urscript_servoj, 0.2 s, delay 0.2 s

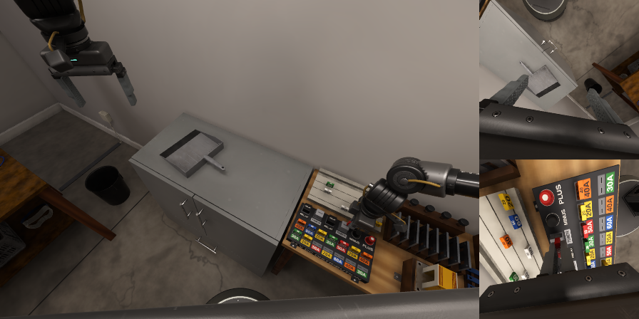R joints 60 61 -98 106 -59 -22 73, 375 -414 93, 0 0 -100, -84 55 0, 8. L joints 132 28 -129 93 -72 36 148, 552 288 508, 0 0 -100, 0 100 0, 110. Torso joints 917. Base. Camera 126 -4 806, 62 -3 -79, -5 -100 0
servoj([1.0441, 1.0659, -1.7076, 1.8420, -1.0382, -0.3925, 1.2684]) # right
rq_move(237) # right
servoj([2.3069, 0.4842, -2.2548, 1.6206, -1.2522, 0.6223, 2.5829]) # left
rq_move(0) # left
set_torso([0.917])
set_base([0.000, 0.000, 0.0000])

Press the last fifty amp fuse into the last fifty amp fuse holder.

servoj([0.9943, 0.8968, -1.7139, 2.0097, -1.1455, -0.5634, 1.5952]) # right
rq_move(255) # right
set_base([0.000, 0.000, -0.0005])
